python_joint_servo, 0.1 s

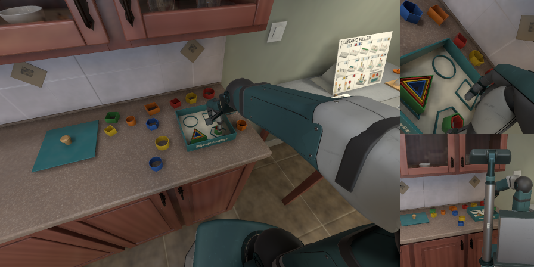R joints -22 -11 125 29 -8, 450 170 983, 4 -8 -100, 88 48 0, 36, tips 15 12 124, 15 81 125, 6 44 74. Torso joints 478. Base. Head 6 50. Camera 17 181 1426, 64 7 -76, 11 -99 0
arm.servo_j([-0.388, -0.187, 2.177, 0.501, -0.147])
arm.gripper.move(0.036)
arm.move_thumb(0.015, 0.012, 0.124)
arm.move_index(0.015, 0.081, 0.125)
arm.move_middle(0.006, 0.044, 0.074)
torso.move(0.478)
base.move(0.000, 0.000, 0.000)
head.move(0.106, 0.867)

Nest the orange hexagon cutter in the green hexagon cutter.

arm.servo_j([-0.278, -0.183, 2.185, 0.464, -0.350])
arm.gripper.move(0.035)
arm.move_thumb(0.015, 0.011, 0.124)
arm.move_index(0.015, 0.080, 0.125)
arm.move_middle(0.006, 0.043, 0.075)
